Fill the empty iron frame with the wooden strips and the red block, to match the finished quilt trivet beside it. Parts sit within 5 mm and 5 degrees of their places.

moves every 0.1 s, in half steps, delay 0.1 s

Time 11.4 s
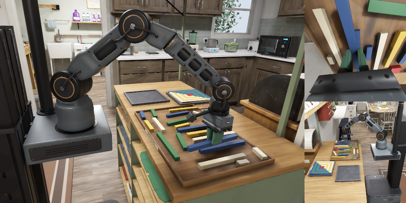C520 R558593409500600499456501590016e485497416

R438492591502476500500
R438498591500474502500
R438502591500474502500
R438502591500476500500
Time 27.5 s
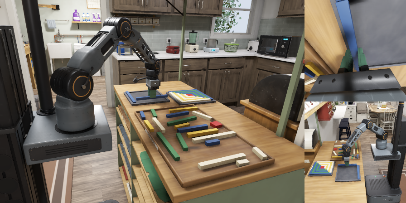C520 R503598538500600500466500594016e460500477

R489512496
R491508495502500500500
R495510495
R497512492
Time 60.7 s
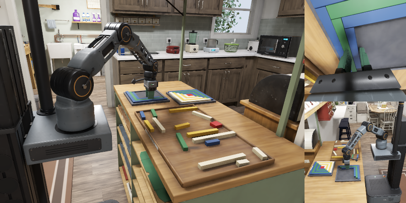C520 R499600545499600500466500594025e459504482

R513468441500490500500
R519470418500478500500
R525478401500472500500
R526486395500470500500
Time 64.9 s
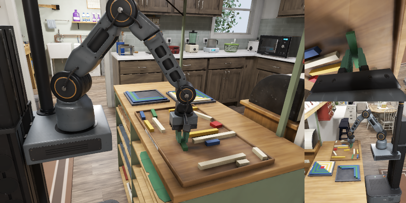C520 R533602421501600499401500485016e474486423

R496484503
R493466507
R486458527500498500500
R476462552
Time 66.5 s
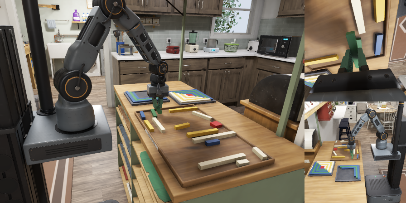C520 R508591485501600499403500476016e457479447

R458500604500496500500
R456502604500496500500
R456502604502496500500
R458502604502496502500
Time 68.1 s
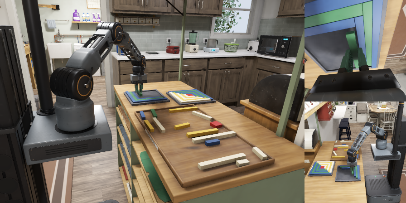C520 R481596557500600499406500466016e449504486

hold
hold
R497514496
R497526496
R495526493
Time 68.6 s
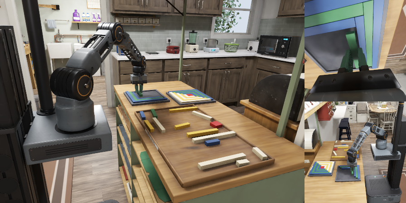C520 R481597557500600499406500466016e450505487

R494516489500500500510
R494508491500500500506
R497504496500500500509
hold
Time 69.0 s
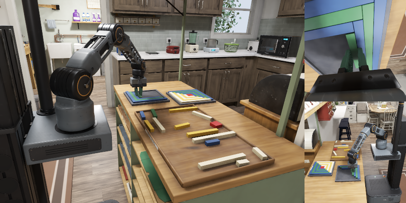C520 R480601556500600499406500466019e450506487

R497500496
R502486488
R508472472
R516466449502502500500
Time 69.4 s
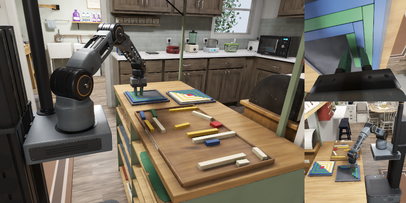C520 R481600555500600499406500466025e450505486

R523470427500504500500
R529478412500504500500
R532486406500504500500
R533494404500506500500
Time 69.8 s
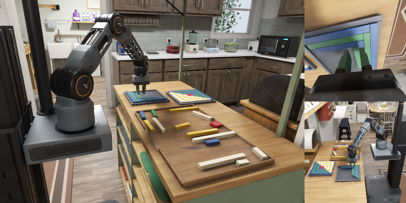C520 R486593541500600500405500468025e451494477

R533500404498506500500
R535502401498506498500
R533500404500506498500
R531500404500506500500
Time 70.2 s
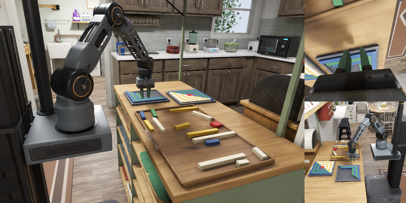C520 R494592520500600500404500472025e453486466

R533500404498506500500
R532502408498506500500
R529506414
R523510429500504498500
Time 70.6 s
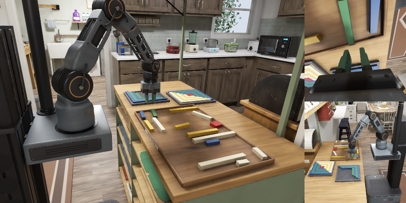C520 R501592500500600500403500477025e455482455

R518516447500506498500
R509518470
R502518488498504500500
R498512498
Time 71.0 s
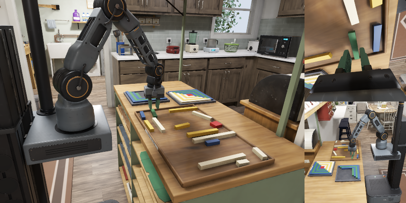C520 R505595488500600500402500480025e457481451

hold
hold
R498500498
R498504498
R498518498
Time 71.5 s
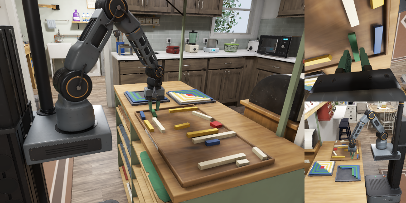C520 R505597488500600499402500481025e458482452

R498532498
R498526500
R498514500
hold
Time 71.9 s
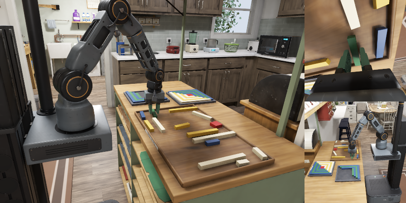C520 R505601488500600499402500481025e461484454

hold
R496500499500500500474
hold
hold
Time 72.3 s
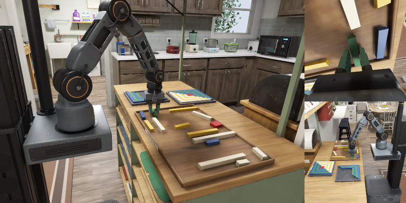C520 R505602488500600499402500481025e461484454

hold
hold
hold
R498498498
R498482500
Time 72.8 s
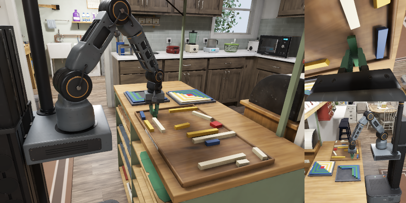C520 R505602488500600499402500481016e461484454

R497466505500502500500
R495458517500514500500
R493462533500524500500
R491474548500532500500
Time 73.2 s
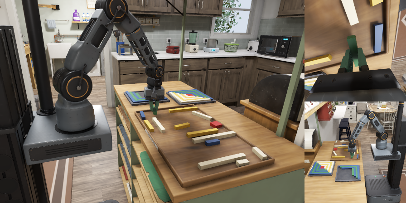C520 R505596490500600499401500485016e458481452

R491484558500536500500
R490494562500536500500
R490498562500536500500
R490500562502536500500
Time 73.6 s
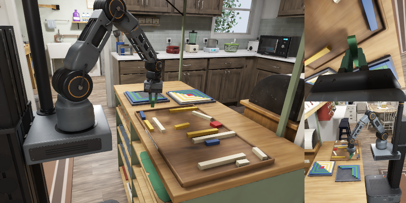C520 R504591501500600499401500510016e456483456

R488502563502536500500
R488502563500536500500
R490500562500536500500
R490500562502536500500
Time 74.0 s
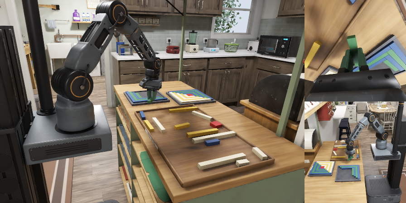C520 R502591515500600499407500536016e457487463

R490502562502536500500
R490502562500536500500
R490500562500536500500
R489500560500536498500
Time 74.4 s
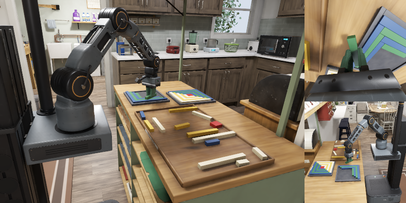C520 R501591529499600499420500560016e457492471

R489500558500536498500
R489504558502536500500
R491506556502536500500
R491512546500536500500
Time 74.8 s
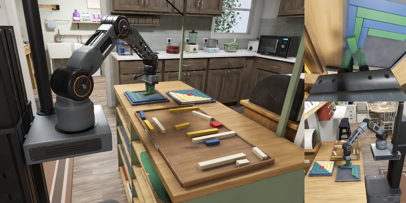C520 R499591542500600499439500579016e457499478

R493516532500534500500
R495518517502530500500
R497518505502522500500
R498512498500512500500
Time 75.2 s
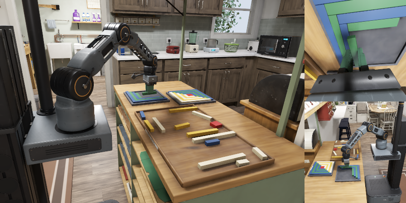C520 R498594550499600500461500592016e458505483

R497504496500504500500
hold
hold
R497514496
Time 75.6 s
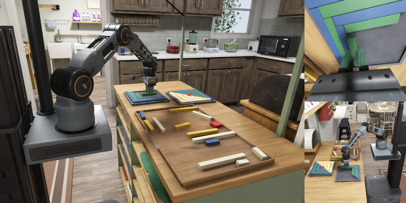C520 R498596550499600500466500594016e458506483

R495526497
R495526493
R492516489500500500510
R494508491502500500506
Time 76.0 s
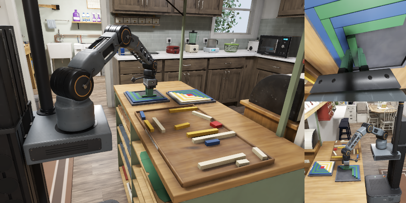C520 R498600550499600500466500594016e458507484

R497504496500500500509
hold
hold
hold
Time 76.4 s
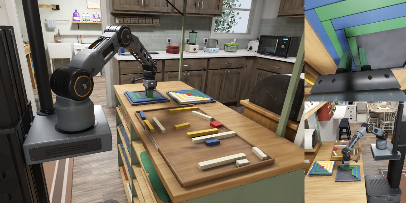C520 R498601549499600500466500594026e458507484

R497498496500500500540
R496486486500500500540
R494472473502500500540
R492468449502502498540
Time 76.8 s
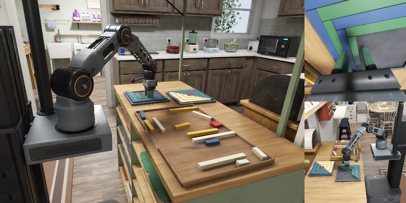C520 R498599548499600500466500594043e458506483

R490470427500504498532
R490478410498504500500
R489486405500504500500
R488494403500504500500
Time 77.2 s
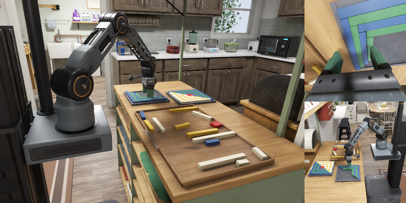C520 R496593534500600500468500595079e456494474

R488498403498504500500
R488500403498504500500
R488502403500506500500
R488502403500506500500
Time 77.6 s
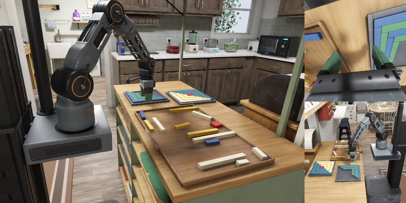C520 R494592514500600500471500596084e453484462

R488502403498504500500
R489502407498504500500
R490504414498504500500
R491510429500506500500
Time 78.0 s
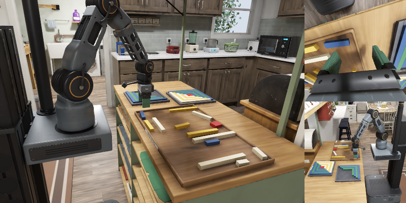C520 R492593493499600500475499597084e450478451

R491516447
R495518470498504498500
R496518488
hold
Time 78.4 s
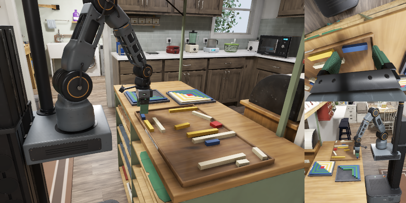C520 R491595482500600500478500598084e450476447

R498504498
hold
hold
hold
hold
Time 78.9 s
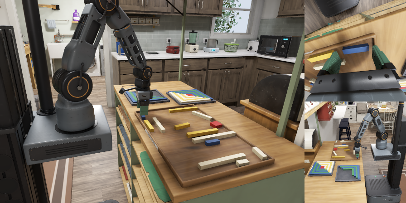C520 R491597481500600500478500598084e450477447

R498520500
R498534500
R498528500
R496512499
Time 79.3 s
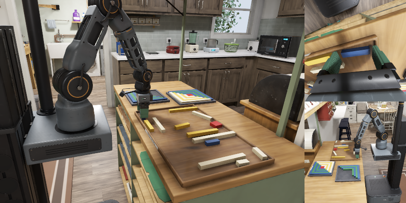C520 R491601481500600500478500598084e453478450

R496504499
hold
hold
R498502500500500500460
R498502500500500500460
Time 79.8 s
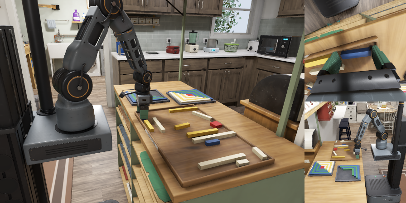C520 R491602481500600500478500598084e454479450

R498502500500500500460
hold
hold
R498502500500502500460
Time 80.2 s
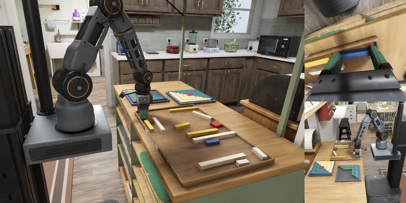C520 R491602481499600500478500598075e454479451

R498502498500502500490
R498502498500500500490
R496498499500500500490
R496482501
R497466507
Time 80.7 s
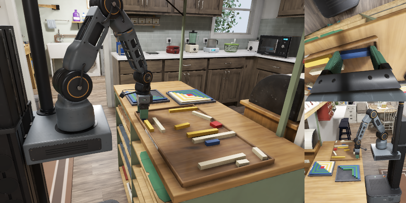C520 R491602482499600500479500598074e454479450

R495460529500498498500
R492464554500496500500
R492474576500496500500
R490484593500496500500
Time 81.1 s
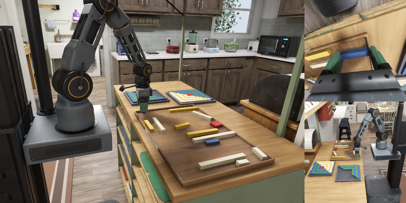C520 R490594488500600500478500597074e449477449

R489492599502496500500
R490498601502496500500
R489502599502496500500
R489502599500496500500
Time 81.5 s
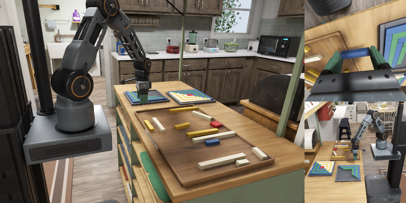C520 R489591508500600500475500597074e450481458

R489502599500496500500
R489502599502496500500
R489502599502496500500
R489502597502496500500
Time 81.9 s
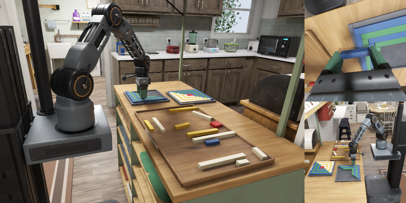C520 R487591530500600499472501596074e451489470

R490502593502496500500
R492504586502496500500
R491512570500496500500
R492518552500496500500
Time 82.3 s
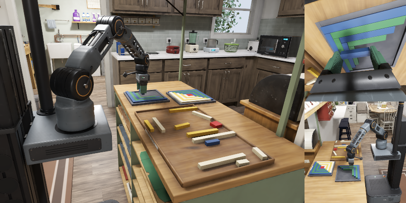C520 R486592551500600500469500595074e451500482

R494520527502496500500
R497518509
hold
R498504498
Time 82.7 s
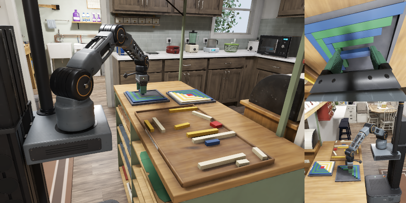C520 R485595558499600500467500594074e452507487

hold
hold
R497514496
R497526494
R494526491
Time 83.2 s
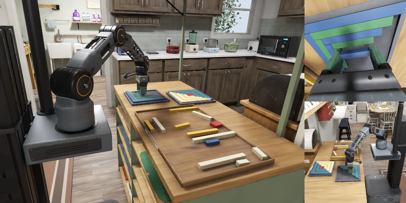C520 R485597558499600500467500594074e452507487

R494516489500500500510
R495508493500500500506
R497504496500500500509
hold
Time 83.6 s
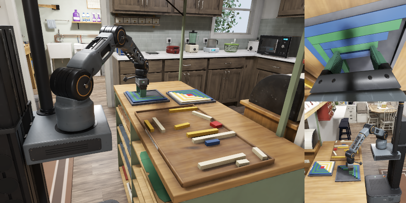C520 R485600557499600500467500594079e452508488

R497498496500500500460
R504486487500500500460
R512474474500500500460
R526466449
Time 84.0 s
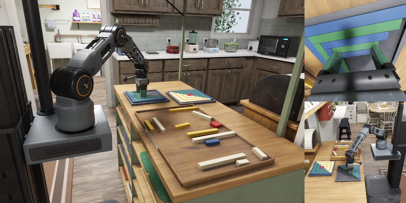C520 R485600556499600500466500594083e452507487

R537470427500500498460
R547478414500500498460
R550486407500500500467
R552494407
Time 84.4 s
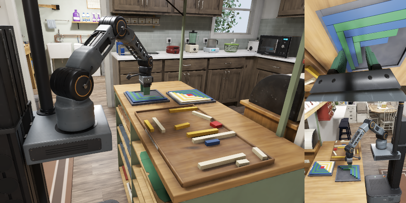C520 R493593543500600500466500594047e455497478

R552498405498502500500
R550500405
R552502405
R552502407
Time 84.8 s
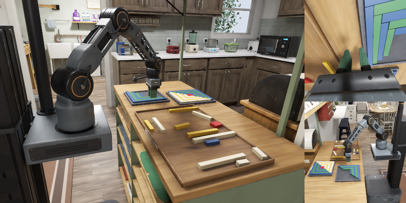C520 R504592522499600500467500594023e459490467

R552500407
R552500405
R550500405
R552502405
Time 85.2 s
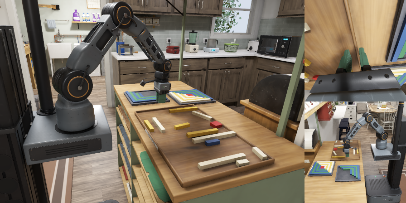C520 R516592502499600500467500594023e463487458

R552500407500502498500
R552500407
R552500405
R552502405
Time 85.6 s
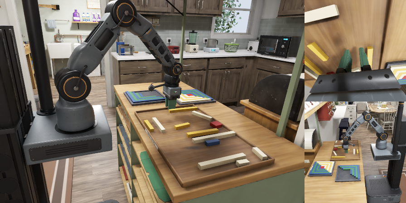C520 R527592482500600500468500595023e468486449

R552502405
R552500407
R550500409
R552500407500502500500
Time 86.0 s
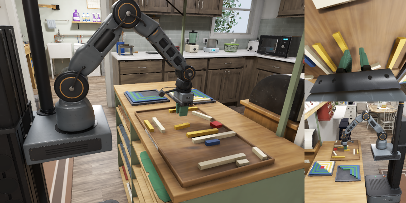C520 R539592462500600500468500595023e473487440

R552502405
R552500405
R550500407
R548502409
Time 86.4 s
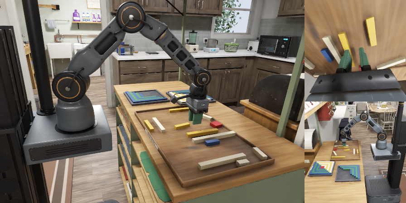C520 R550592441499600501469499595023e479491431

R545506416
R538512431498502498500
R526516447
R512518472
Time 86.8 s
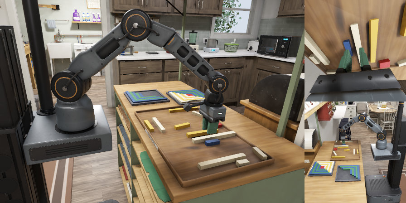C520 R561593424499600500469500595023e485497424

R502516489
R498510498
hold
R496502501
